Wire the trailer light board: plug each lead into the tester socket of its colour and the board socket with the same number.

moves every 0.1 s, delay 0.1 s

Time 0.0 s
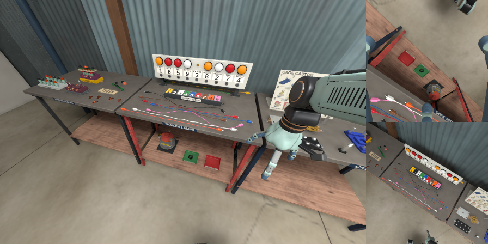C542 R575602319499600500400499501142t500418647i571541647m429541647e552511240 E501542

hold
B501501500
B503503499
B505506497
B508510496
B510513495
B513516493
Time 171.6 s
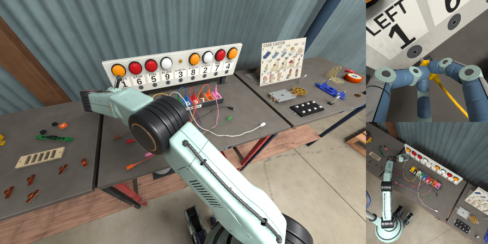C549 R421614396504554584561565455003t500496640i512504644m488500643e488557298 E482550

R499499502
R498498504499500500500
R497497506498500499500
R497497506498500499500
R497498506
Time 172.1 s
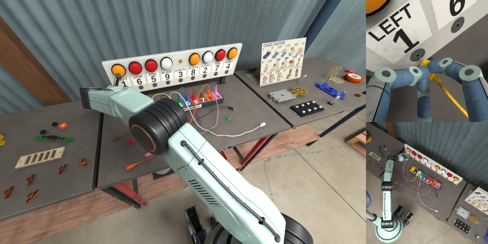C549 R420613398505556582562563453003t500496640i512504644m488500643e487560299 E482550

R498498506499500500500
R498500506
R498500506
R498500507t500503497i479493487m524497486
R498502508t500505496i477489484m523493485
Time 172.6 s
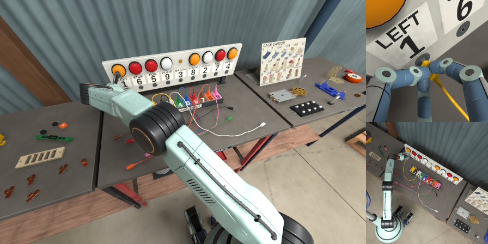C549 R418612401505557582562562452002t500497639i512505644m488501643e485564301 E482550

R498502509t500507495i475488482m525491483
R498502510
R498502511m526494483
R498503513t500505497m526493483
R498504513
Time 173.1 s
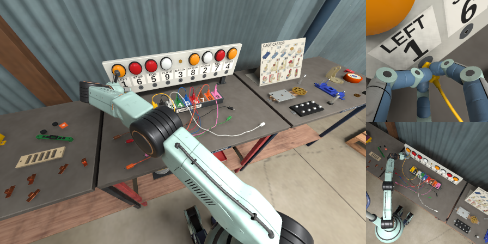C549 R417612403505557582562562452001t500501637i509508643m488498642e484568303 E482550

hold
Rt500501500m524497485
Rt500503499i480484485m525496485
hold
hold
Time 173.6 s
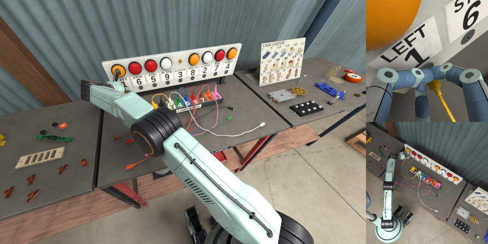C549 R417611404505557582562563453000t500501637i505508641m490495642e484569303 E482550

R497506503t500504498
R497506501m526496483
R497506501
hold
Rt500504497
hold
Rt500504498i481485485m523494484
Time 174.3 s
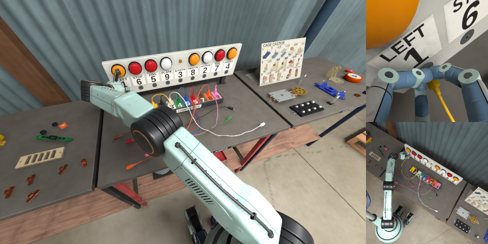C549 R418611404505557582562563453000t500501637i505507642m490494642e484568302 E482550

R497506500t500497502i489490492m515498491
Rt500485507i504499501m500506500
R497505499t500477509i514505505m490512504
Ri516506505m489513505
R500503500i514506505m491511504
Rt500488504i506503502m497510502
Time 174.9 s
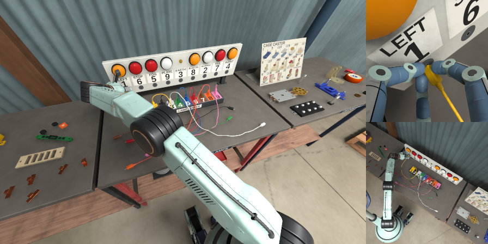C549 R418612403505557582562563453019t500487643i518510646m481504646e485567302 E482550

Rt500487504i501500500
Rt500486505i498499499m501504500
Rt500484506
R499500502t500483506
R499500502t500481506
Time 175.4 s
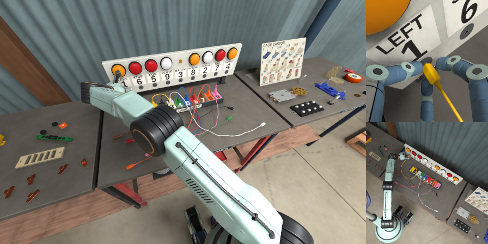C549 R418613402505557582562563453025t500484644i520511647m480512647e485566302 E482550

Rt500480506
Rt500479506
Rt500478506
R499500503t500488505i499500500m501499500
R500500501t500500501i491495496m509495496
R500500499t500510497i481489490m519489490
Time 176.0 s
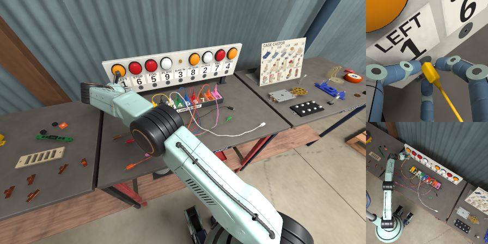C549 R418613402505557582562563453019t500483644i515509645m485509645e485566301 E482550

R500500499t500519490i472484481m528484481
R501500498i478488485m522487485
R502500495t500505497i484494491m516493491
R504501491t500498501i491499496m509499496
R506502488t500495503i497503500m503503500
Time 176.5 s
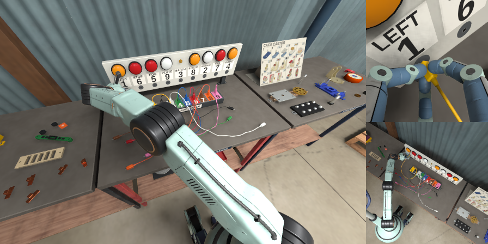C550 R419613400505557582562563453009t500489642i513502643m487503643e487562300 E482550

R506501486i497505500m503504500
R504500490t500497502i498505500m502504500
Rt500494503i504505503m496504503
Rm496503503
R500501500i504503503m496503502
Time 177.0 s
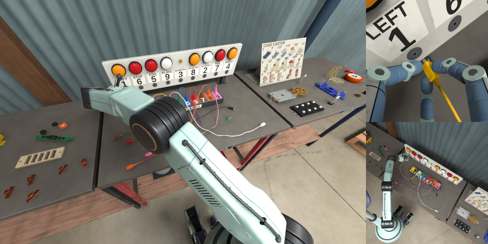C549 R421614397505557582562563453021t500482646i516509646m484509647e488558299 E482550

Ri501501501m499501500
hold
Rt500501500i498499499m502499499
Rt500505500i495497500m505497500
Ri495497500
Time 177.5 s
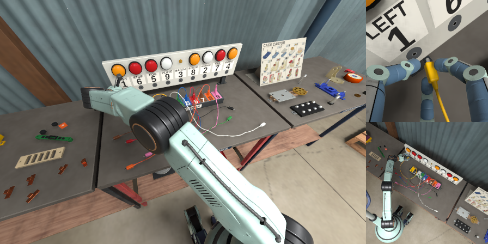C549 R421614397505557582562563453021t500482647i516510647m483510647e488558299 E482550

Rt500505500i500500499m500500499
Rt500505500i500501499m499501499
Rt500505500
Rt500505500
Rt500505500
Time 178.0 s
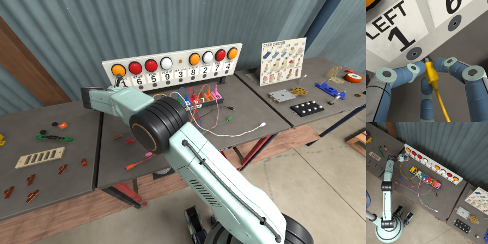C549 R421614397505557582562563453016t500491647i516510647m483510647e488558299 E482550

Rt500505500
Rt500504497i493496497m507496497
Rt500509494i486491493m514492493
Rt500509494i485491492m515491492
Rt500510494i484491491m515492492
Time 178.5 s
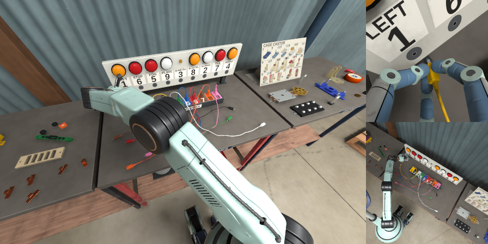C549 R421614397505557582562563453007t500496645i513507646m486507645e488558299 E482550

Rt500512492i482490488m517492490
Rt500513491i481489487m518491489
Rt500513492
Rm517492490
hold
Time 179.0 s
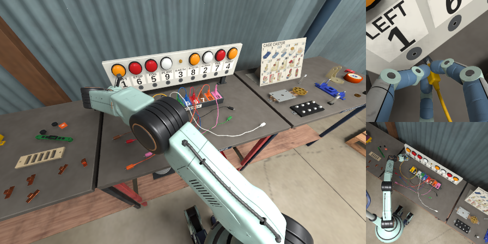C549 R421614397505557582562563453005t500497644i512507645m487506644e488558299 E482550

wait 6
R499500502
R499499504
R499499504t500511493i481488487m517492491
R498499504
R498499504
